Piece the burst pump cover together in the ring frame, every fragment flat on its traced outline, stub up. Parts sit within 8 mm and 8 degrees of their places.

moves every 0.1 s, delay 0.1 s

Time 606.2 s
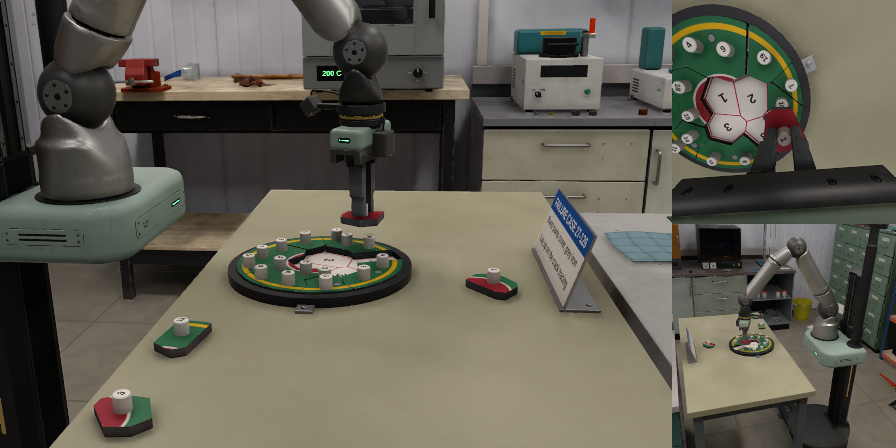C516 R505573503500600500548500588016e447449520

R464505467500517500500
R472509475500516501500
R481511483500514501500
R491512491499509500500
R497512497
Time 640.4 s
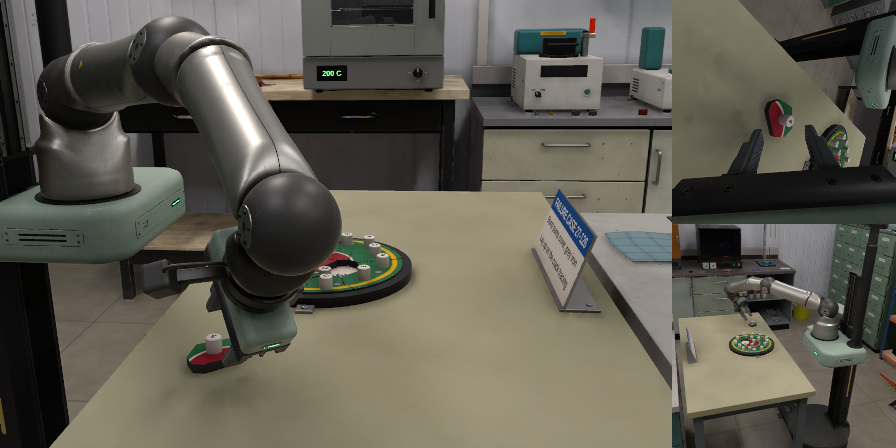C516 R469579415464568564468426560049e453514456

hold
hold
R500496500497500498500
R501491499494499497483
R500485499493496496500e510473516
R499484499493492496500e514473521
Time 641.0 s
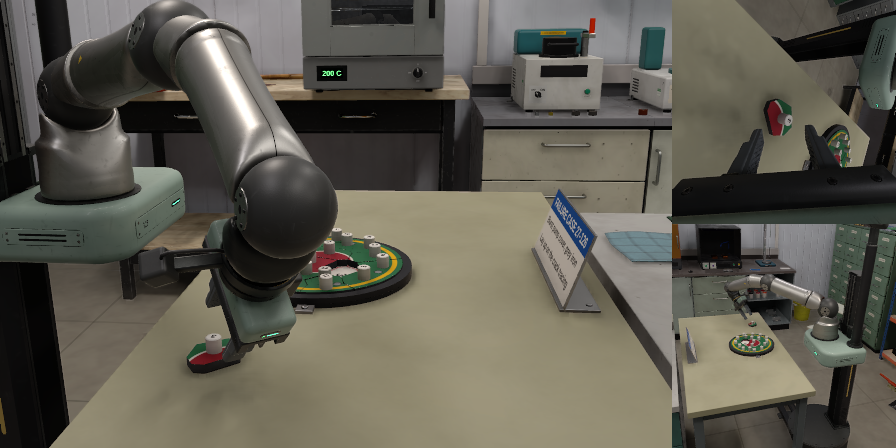C516 R470577415466571561465430563049e454508458

R498487500493488495500e517475524
R497492501493485495500e519478527
R497497502494484495500e520483529
R496500502494483495500e520486530
R496501502494483494500e519488531
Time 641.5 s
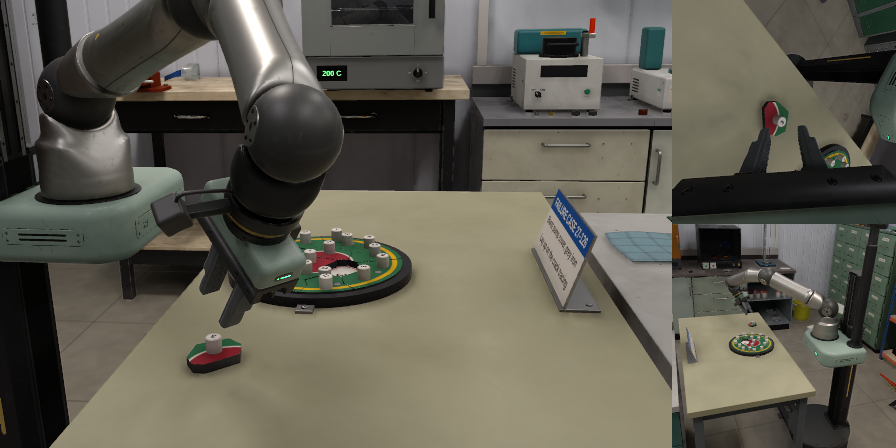C516 R468572415461582543445442560032e463495471

R497501503494483494500e518490531
R498501503495483494500e516491530
R498501503496484493500e514493528
R497501503496484493500e513495527
R497501503496483493500
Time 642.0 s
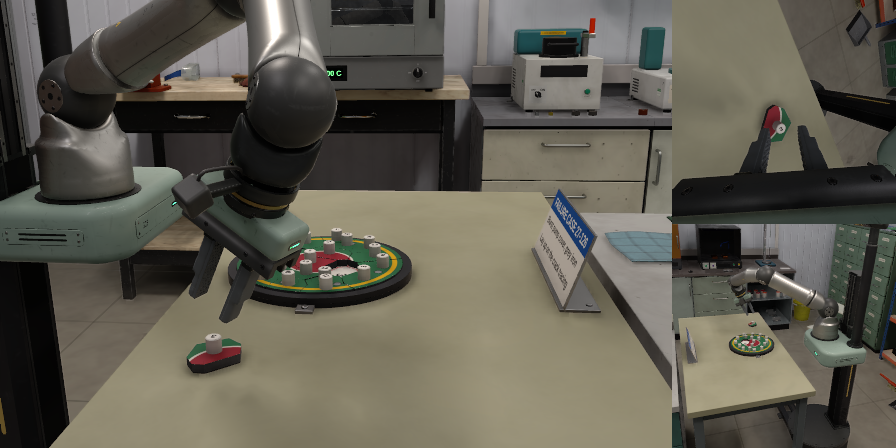C516 R467572417462590522421456543032e472490488

R498500503497483493500
R498500504498484492500
R499501504498484492500
R499501504498483492500
R499503504499483492500
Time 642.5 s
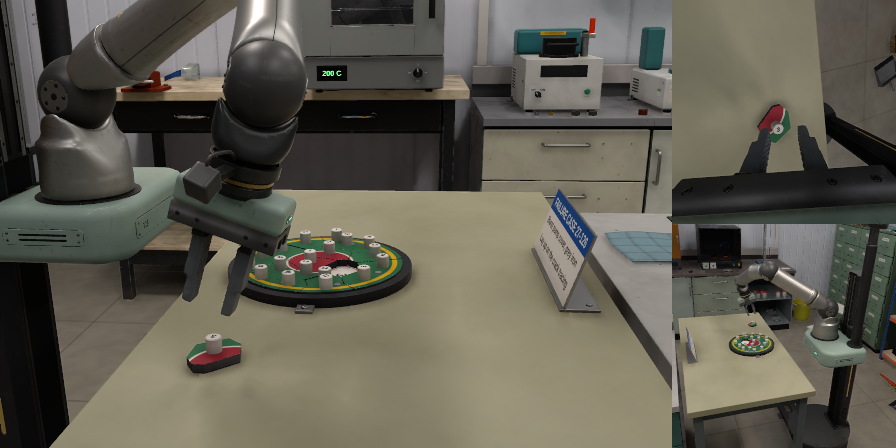C516 R465573419471596506406471517032e472480498

R499505505500484492500
R499508505500484492500
R499511505500484492500
R500512504501484492500
R500511502502486492500
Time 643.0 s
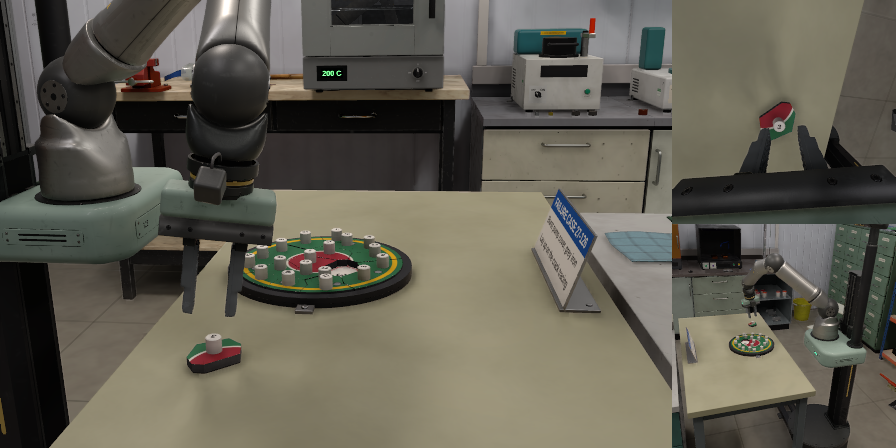C516 R465577421486599498402486486032e465471499

R501509501502491492500
R502506501502496492500
hold
hold
hold
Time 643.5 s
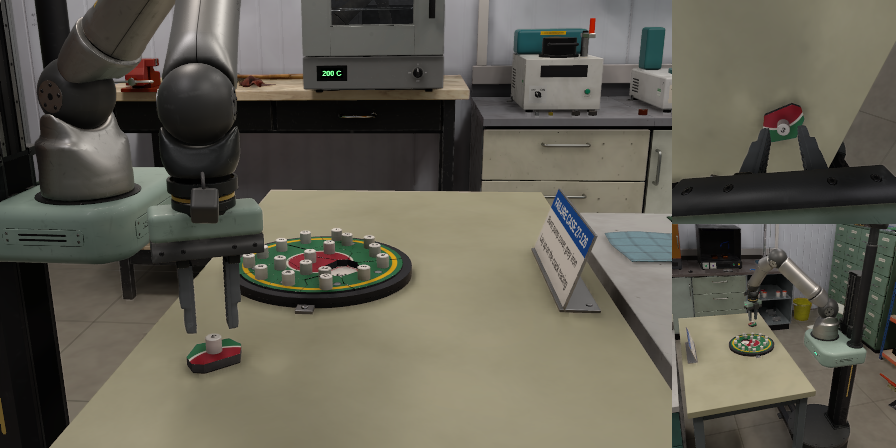C516 R465581422499600500404499471032e459467494

hold
R500504500
R500509500
R500512500
R500512500500500499493
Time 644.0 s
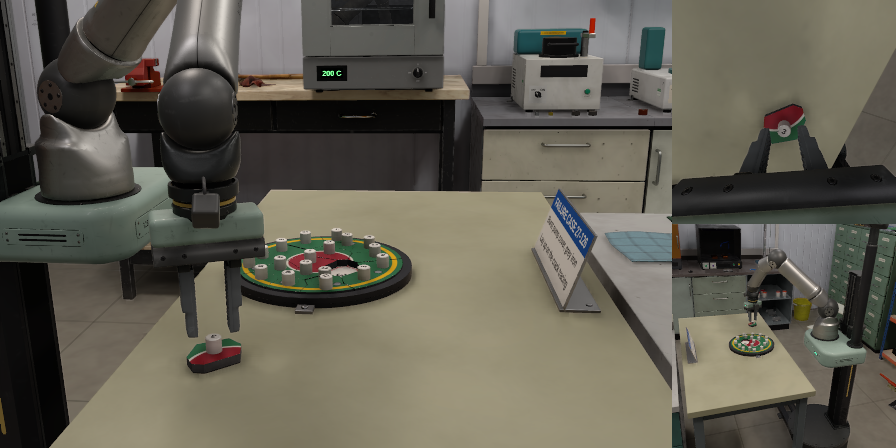C516 R465583422499600500404499471032e459468493

R500509500
R500506500
hold
hold
R500500500500500500475
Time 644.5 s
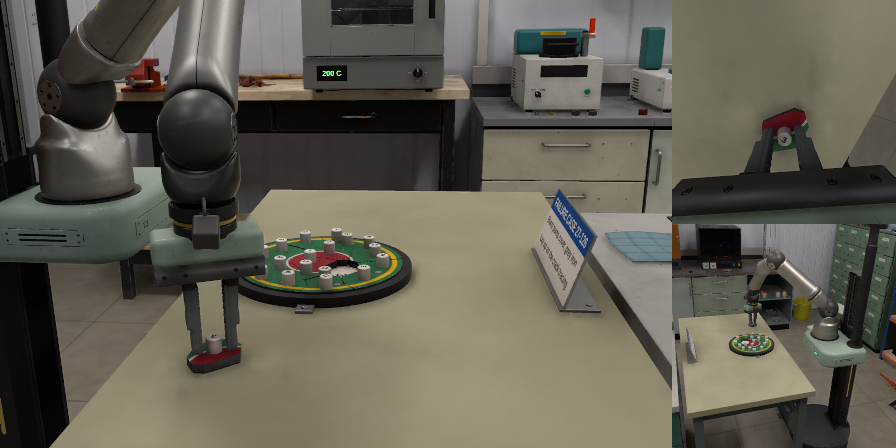C516 R465587422500600500404500471025e460470491

hold
R500500500
hold
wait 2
R500492500500501500500
R500483501500502500500
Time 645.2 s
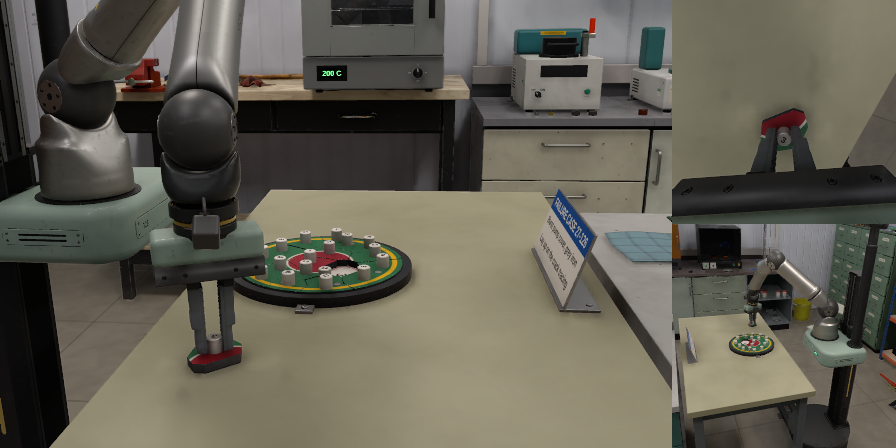C516 R465587422500600500404500471016e460470491

R501474503500508500500
R503471505500514500500
R505476509500516500500
R506485512500517501500
R508493514501518500500
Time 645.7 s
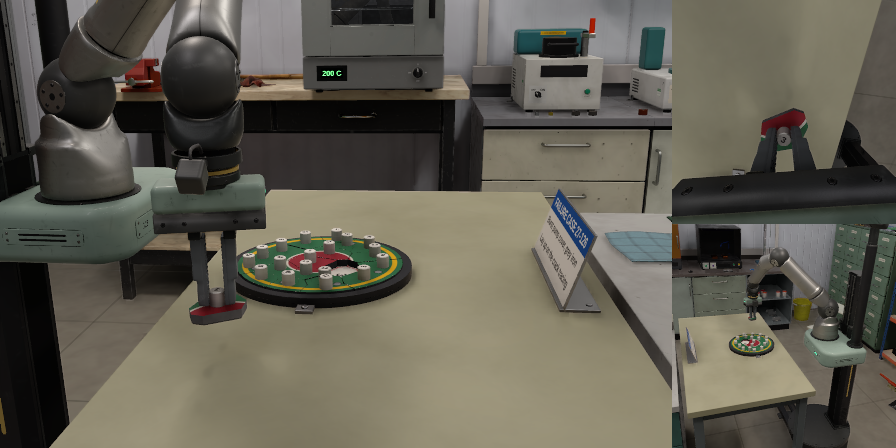C516 R467574425500600500400500493016e459464499

R509498514501519500500
R508500514500519500500
R508500514500518500500
R508499514500518500500
R508499514500518501500
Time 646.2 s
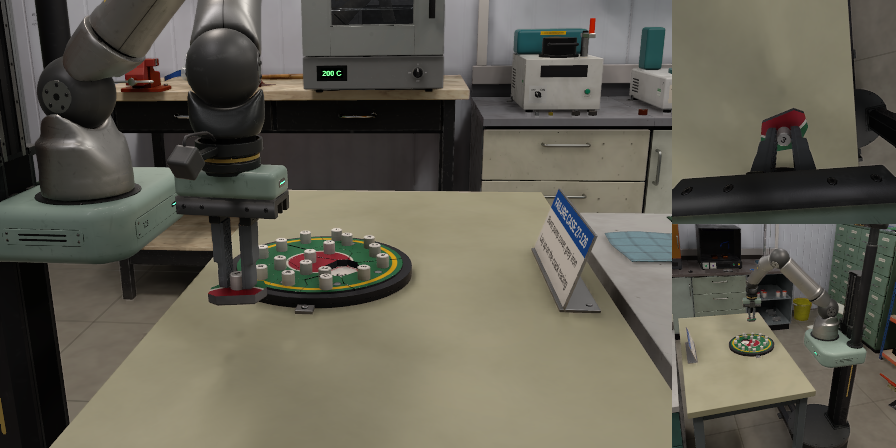C516 R472573433500600500404500529016e462464507

R508500515500518500500
R508500514500518500500
R508500514500517500500
R509500515500517500500
R508499515500518500500
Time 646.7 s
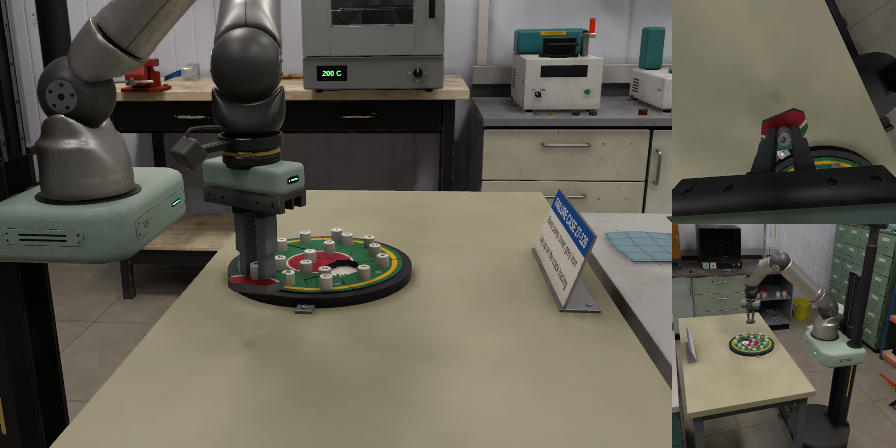C516 R476573441500600500420500560016e466465516

R508499514500518500500
R508500514501518500500
R508500514501518500500
R508499514500518500500
R508499515500518500500
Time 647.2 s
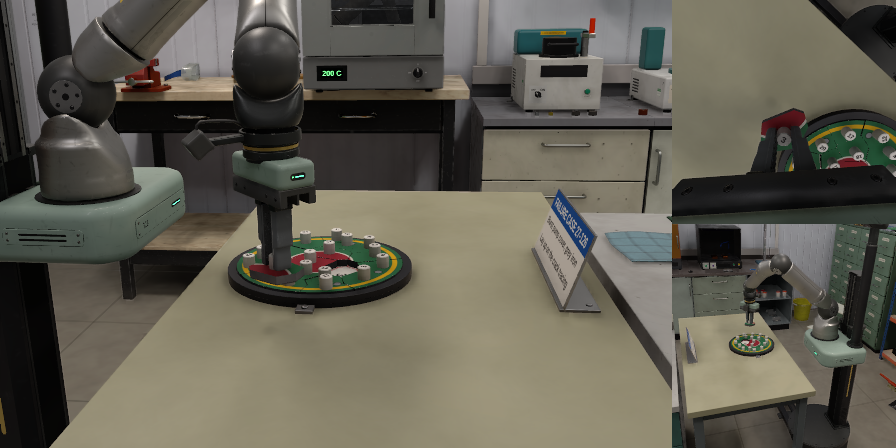C516 R481573449500600500446500584016e469467525

R508500515500518500500
R508500514500518501500
R508499514500518501500
R508499514500518500500
R508499515500518500500
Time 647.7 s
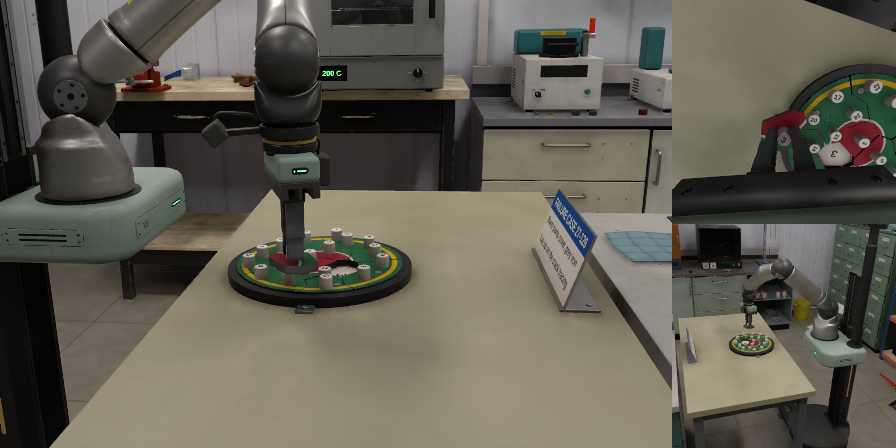C516 R485573457500600500478500598016e471470534

R508500514500518500500
R508500514500518500500
R508499514500518500500
R508499515501518500500
R508500514501518500500
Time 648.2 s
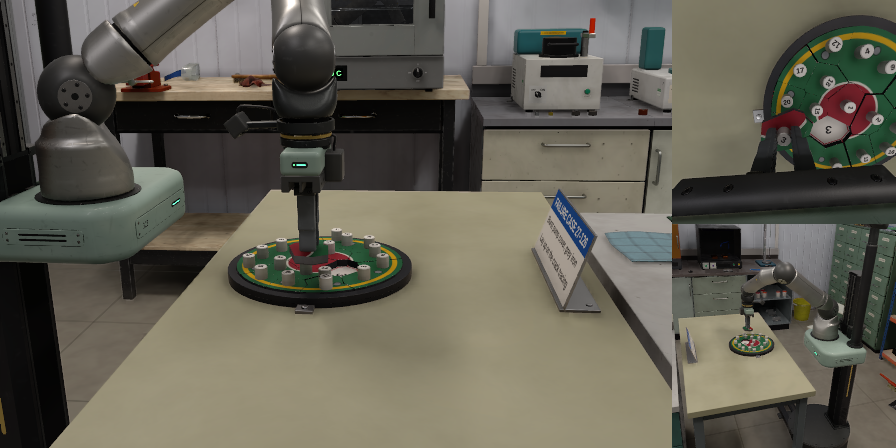C516 R490573466500600500513500599016e473473544

R508500514500518500500
R508500515500518500500
R508499514500518500500
R508499513500518500500
R509500515500518500500
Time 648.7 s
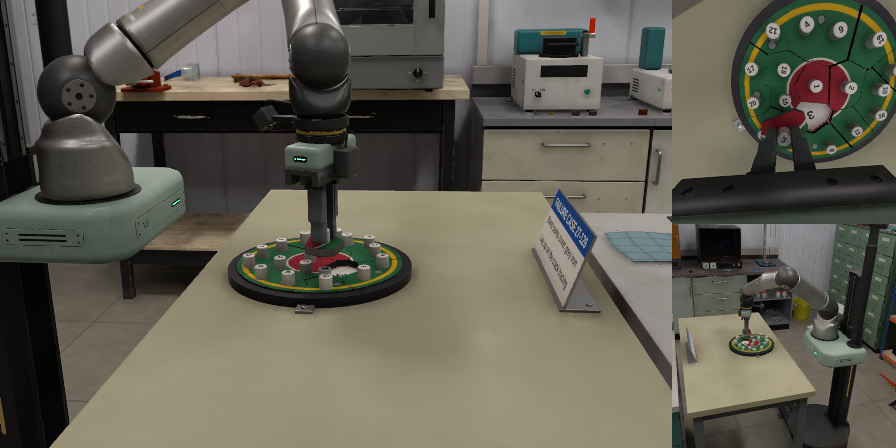C516 R494573473500600500547500588016e474476552

R508500514500518500500
R507502513500518500500
R507505513500518500500
R506509510500517500500
R504511507500515500500
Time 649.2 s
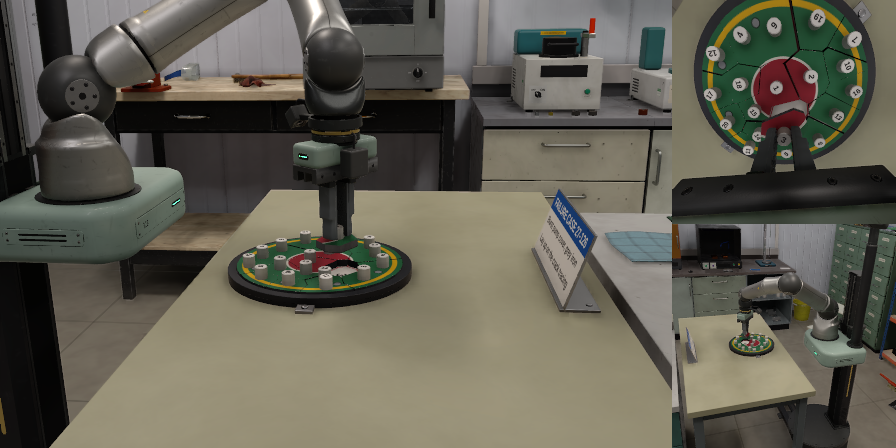C516 R499575481500600500575500567016e474481560

R502512503500510500500
R501512501
R499510500
R500506500
R500502500
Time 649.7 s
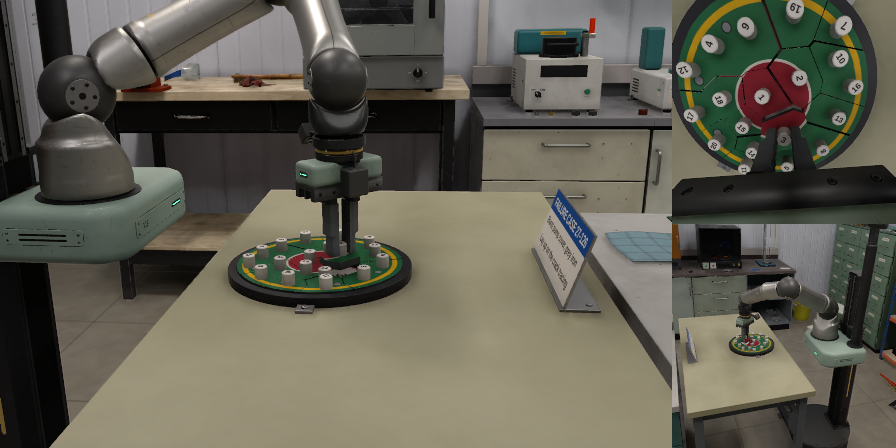C516 R499581482500600500582500557016e476485562

R500500500500500500500
hold
hold
R500501499
R500503499500501500500
R500505500
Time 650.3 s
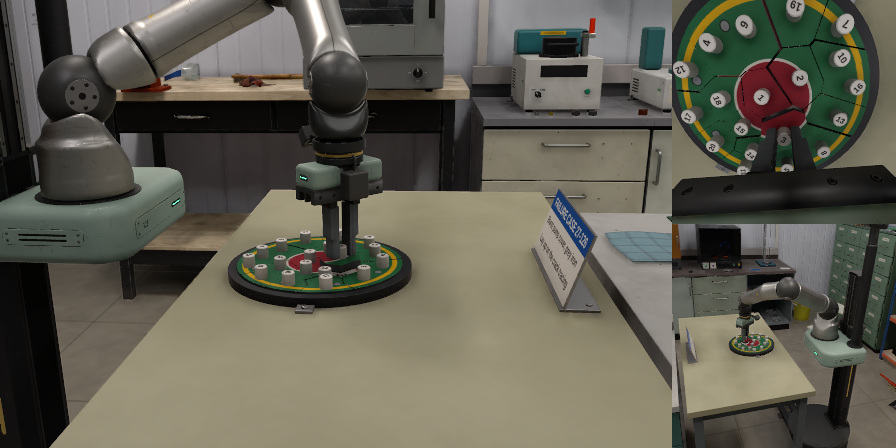C516 R499582482500600500582500557016e477486561

R500506500
R500506500
R500505500
R500503500
R500502500
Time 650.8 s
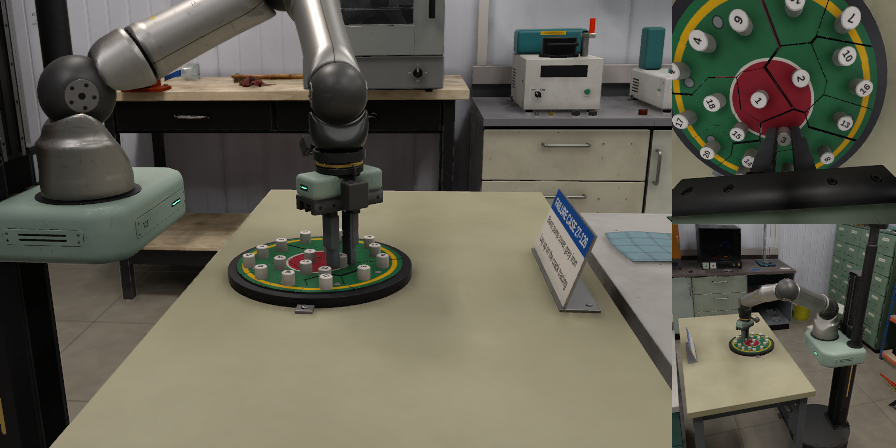C516 R499585482500600500583500556016e478488561

hold
R500501500500500500510
R500501500500500500508
hold
hold
hold
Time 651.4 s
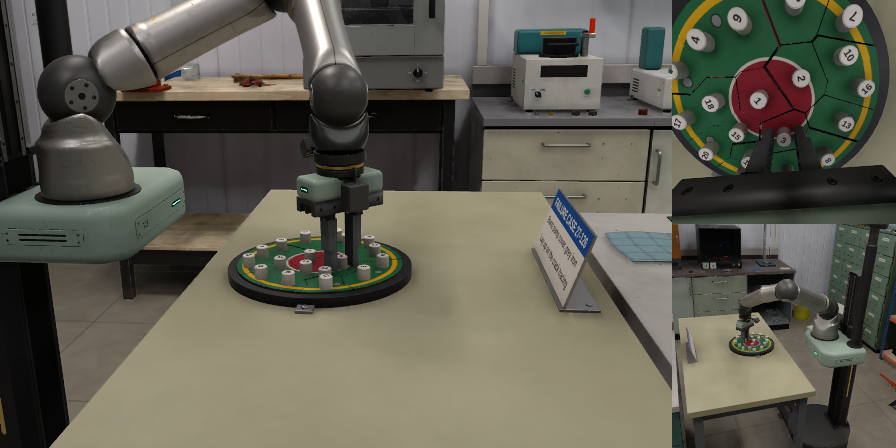C516 R499586482500600500583500556024e478488561

hold
R500492500
R500482500500500500536
R500470500
R500461500
R499457500
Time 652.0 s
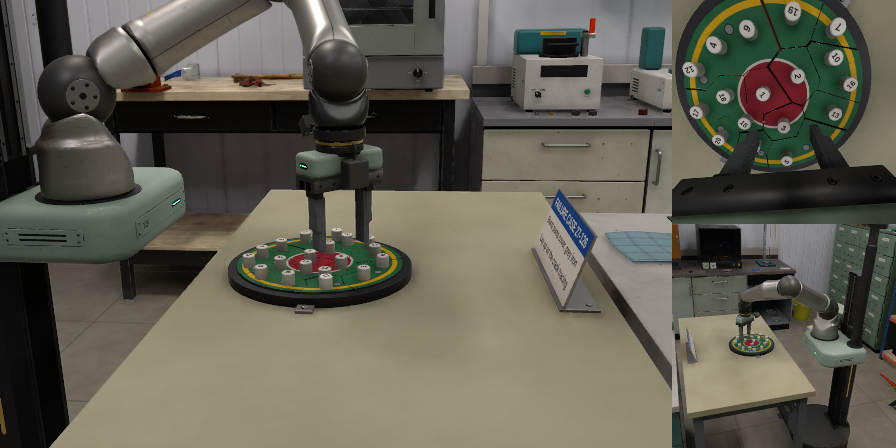C516 R499576482500600500583500556060e475484562

R500456500
R500461500
R500470500
R500481500
R500489500
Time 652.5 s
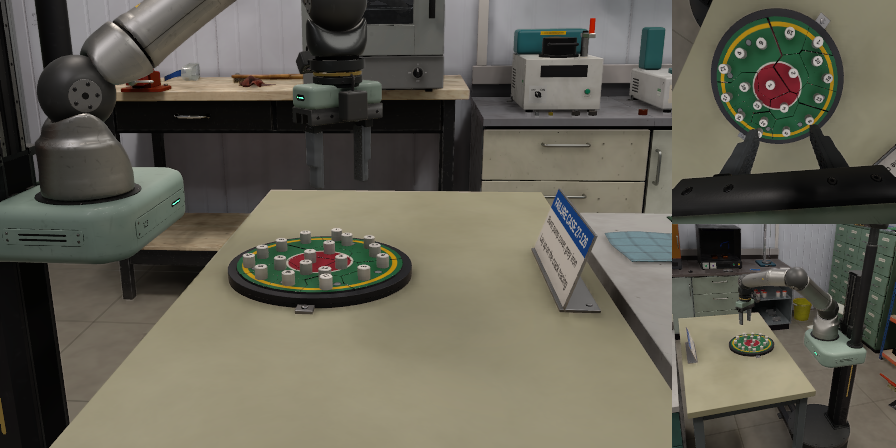C516 R499555482500600500583500556060e468474564

R500495500
hold
hold
hold
hold
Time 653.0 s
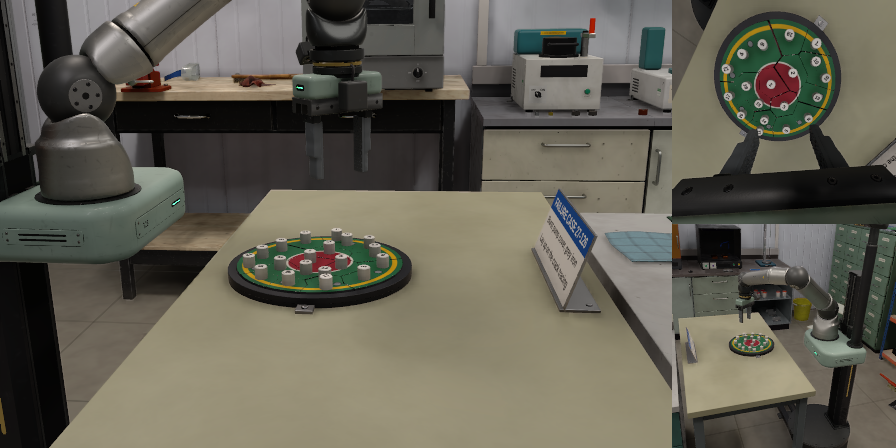C516 R499553482500600500583500556060e467473564

hold
hold
hold
hold
hold
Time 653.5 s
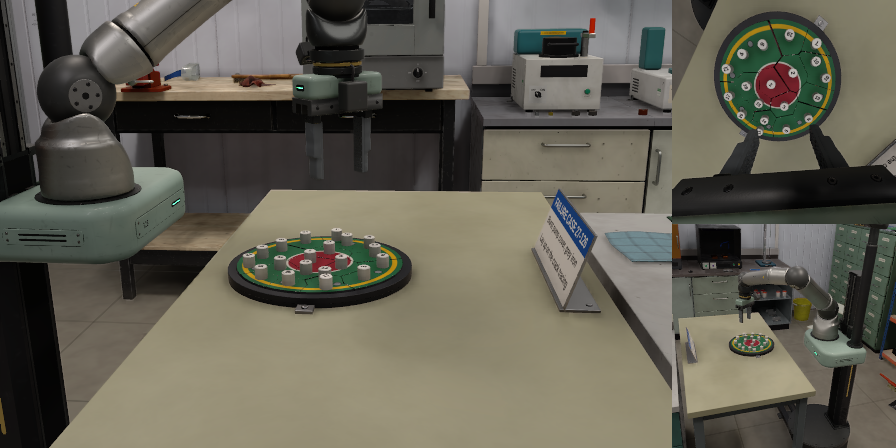C516 R499553482500600500583500556060e467473564

done
